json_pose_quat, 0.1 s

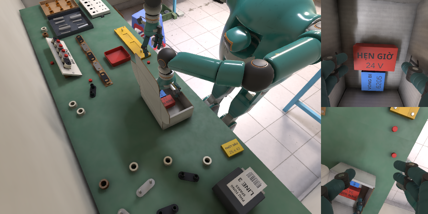R 475 -206 170, 7 0 -100, -90 -44 -6, 65, tips 0 -42 145, 12 40 147, -12 40 147. L 517 3 59, 1 -1 -100, 100 1 1, 92, tips 0 56 145, 12 -54 147, -12 -54 147. Base. Camera 792 466 751, -27 -51 -82, -88 48 -1
{"right": {"position": [0.475, -0.206, 0.170], "rotation": [0.018, -0.847, 0.530, -0.029], "gripper": 0.065, "thumb": [0.000, -0.042, 0.145], "index": [0.012, 0.040, 0.147], "middle": [-0.012, 0.040, 0.147]}, "left": {"position": [0.517, 0.003, 0.059], "rotation": [0.005, 0.703, 0.711, 0.000], "gripper": 0.092, "thumb": [0.000, 0.056, 0.145], "index": [0.012, -0.054, 0.147], "middle": [-0.012, -0.054, 0.147]}, "base": [0.000, 0.000, 0.000]}

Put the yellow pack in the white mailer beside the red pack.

{"right": {"position": [0.475, -0.206, 0.171], "thumb": [0.000, -0.041, 0.145], "index": [0.012, 0.041, 0.147]}, "left": {"position": [0.514, 0.007, 0.095], "rotation": [0.004, 0.703, 0.711, -0.001]}}
